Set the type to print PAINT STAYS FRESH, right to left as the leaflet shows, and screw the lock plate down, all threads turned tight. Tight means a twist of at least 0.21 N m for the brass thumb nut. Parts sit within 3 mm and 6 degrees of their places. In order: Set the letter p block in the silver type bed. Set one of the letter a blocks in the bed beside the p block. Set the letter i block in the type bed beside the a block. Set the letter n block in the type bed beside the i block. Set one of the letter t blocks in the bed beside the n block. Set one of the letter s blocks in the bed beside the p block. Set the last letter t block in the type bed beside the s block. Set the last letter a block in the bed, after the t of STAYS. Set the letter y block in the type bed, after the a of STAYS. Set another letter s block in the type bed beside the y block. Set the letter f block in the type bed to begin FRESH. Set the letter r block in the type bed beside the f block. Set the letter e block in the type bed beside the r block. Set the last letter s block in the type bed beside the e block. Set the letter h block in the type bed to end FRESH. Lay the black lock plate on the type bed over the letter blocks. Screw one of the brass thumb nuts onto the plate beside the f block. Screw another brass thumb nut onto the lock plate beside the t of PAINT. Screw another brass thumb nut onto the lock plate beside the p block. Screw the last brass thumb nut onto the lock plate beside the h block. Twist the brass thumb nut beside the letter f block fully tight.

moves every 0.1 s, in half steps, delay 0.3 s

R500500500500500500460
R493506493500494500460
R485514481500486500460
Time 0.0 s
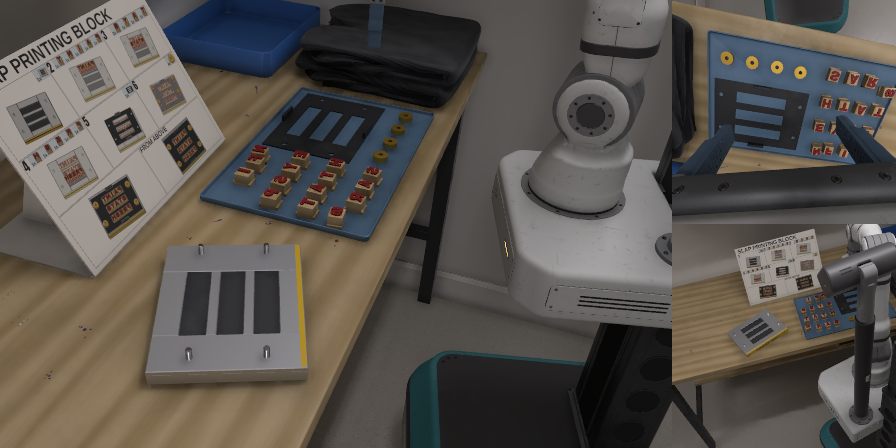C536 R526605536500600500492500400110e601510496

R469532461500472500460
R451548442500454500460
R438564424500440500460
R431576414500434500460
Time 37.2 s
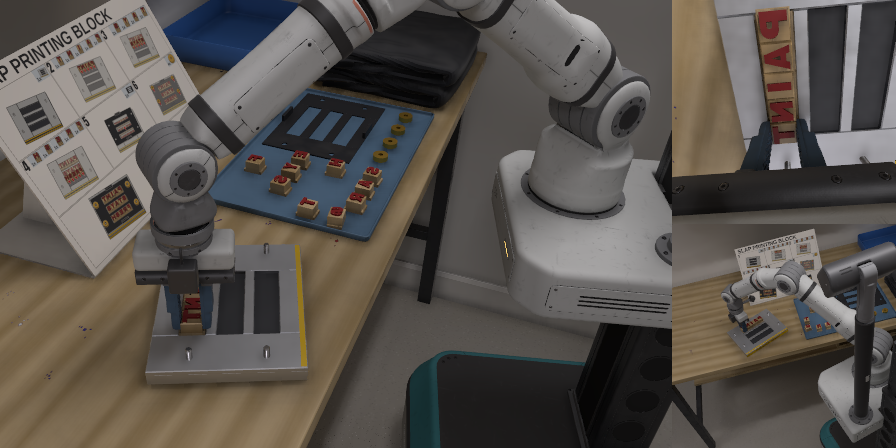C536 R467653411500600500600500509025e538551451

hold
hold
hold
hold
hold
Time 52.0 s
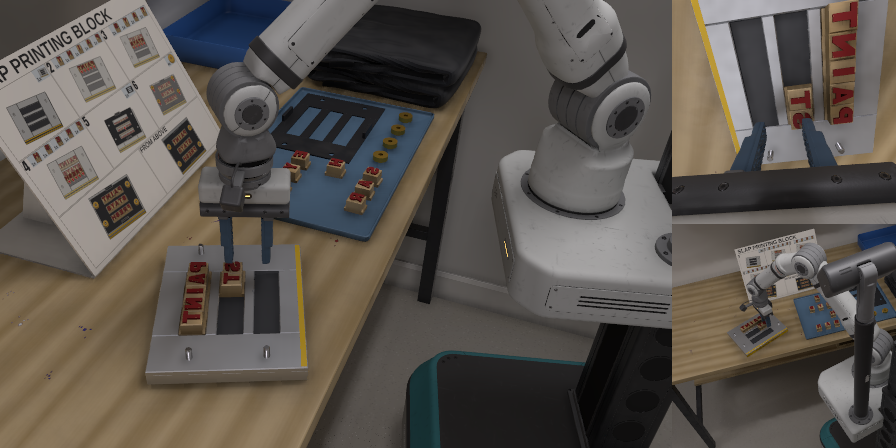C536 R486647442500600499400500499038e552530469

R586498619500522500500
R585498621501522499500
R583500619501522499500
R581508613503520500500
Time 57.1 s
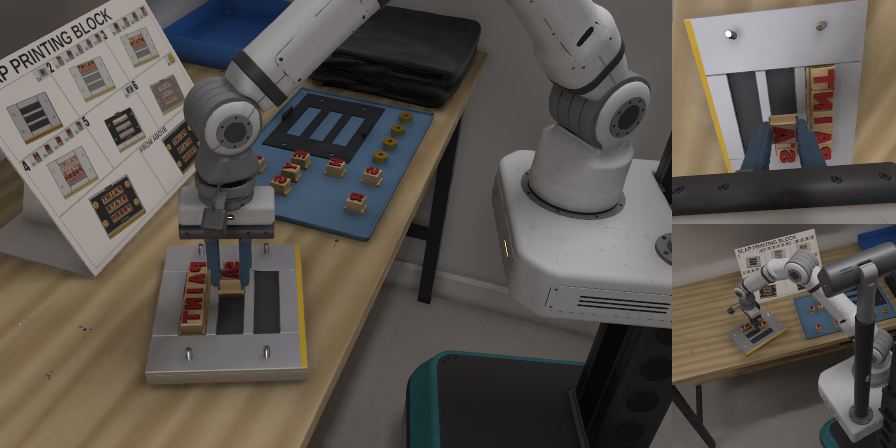C536 R478646423500600499400500492025e547537460

R501520501
R501524501
R501524501
R500522503
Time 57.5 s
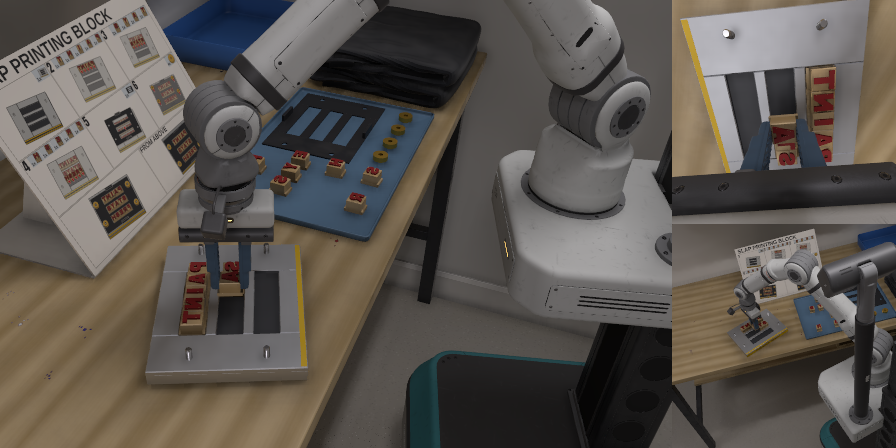C536 R478649423500600499400500492025e546538459

R500516503
R500512503
R500508500
R500504500
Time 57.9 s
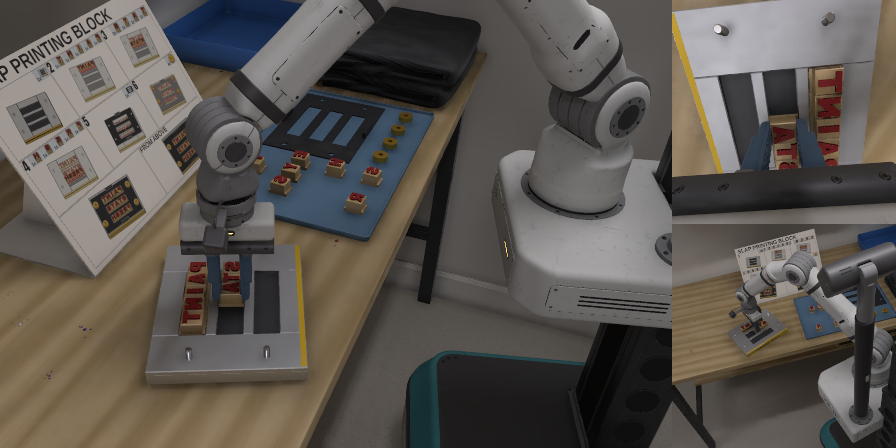C536 R478653424500600499400500492025e544540459

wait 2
R500502500501500501510
hold
R500502500500500500500
hold
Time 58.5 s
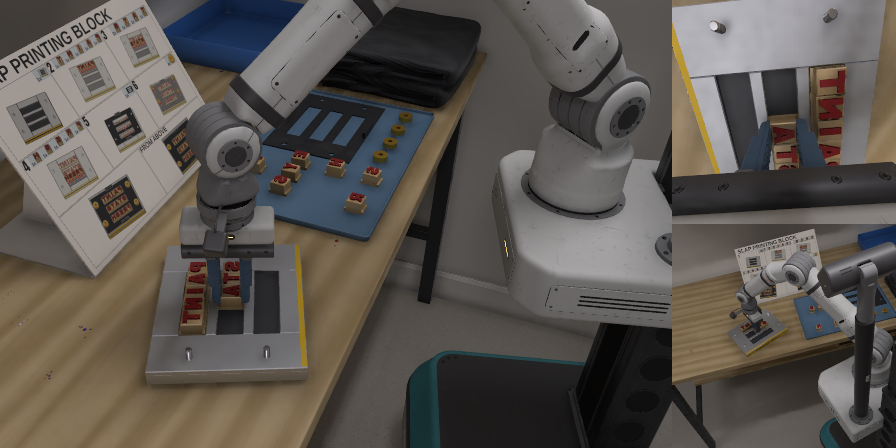C536 R478653424500600500400500492025e544540458

hold
hold
hold
hold
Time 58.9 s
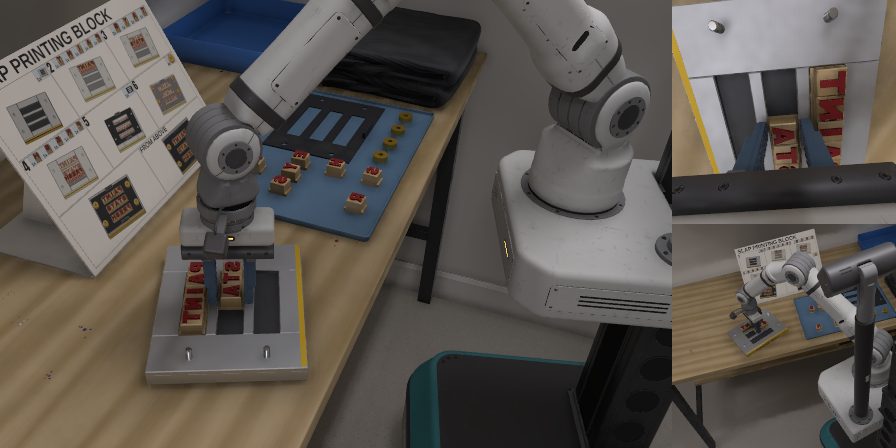C536 R478654424500600500400500492035e544541458

R500484500
R500470503
R504466516500502500500
R509472536500504500503
R513484567500510500500
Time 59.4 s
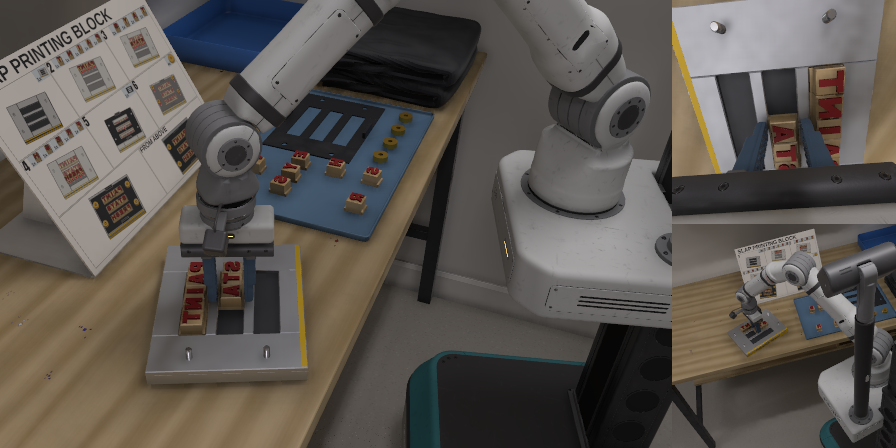C536 R478651424500600500400500492035e545539459

R516492597500514500500
R521498617500516500500
R524498625500516500500
R525498627500516500500
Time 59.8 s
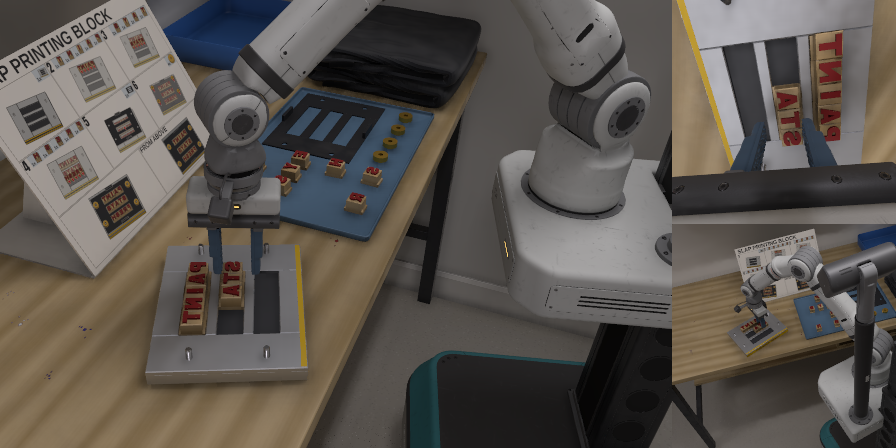C536 R480647437500600500400500498038e548534466

R525500627501518499500
R524500625501518499500
R522500627501518499500
R522498627500516500500
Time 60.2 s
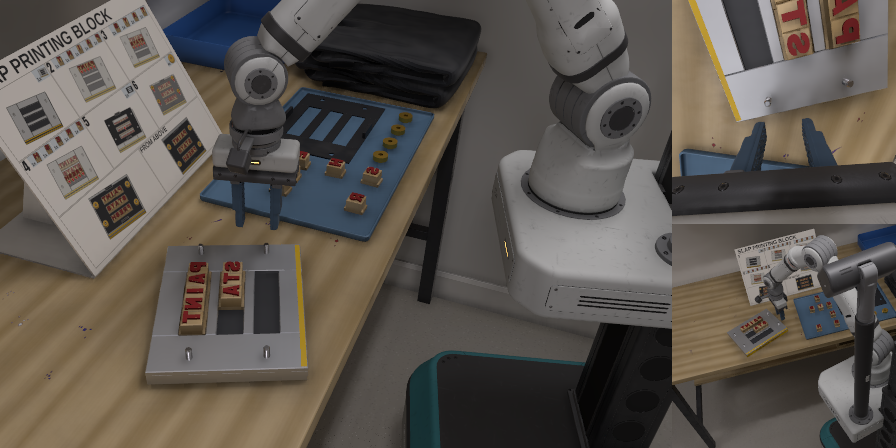C536 R485647463500600499401500510038e552528479

R524500625501516499500
R522508621501516499500
R521518611501516499500
R515522584501512501500
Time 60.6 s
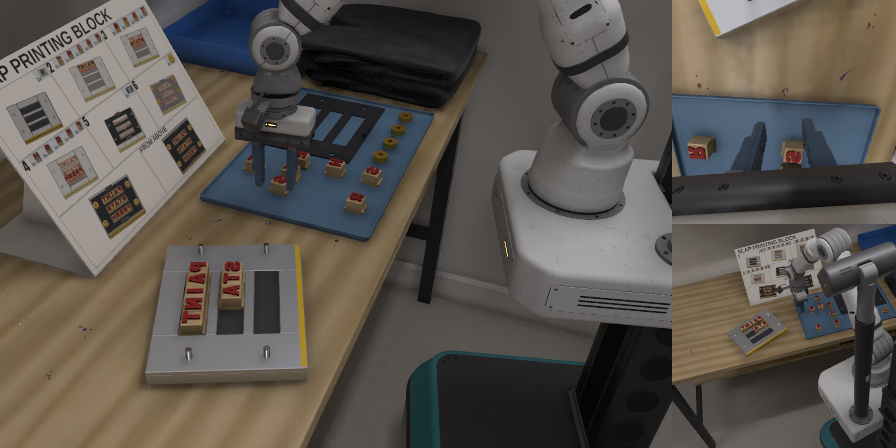C536 R489647489500600499402500522038e556524491

R511522553503506500500
R505514523
R501506507
R500500500500502500500
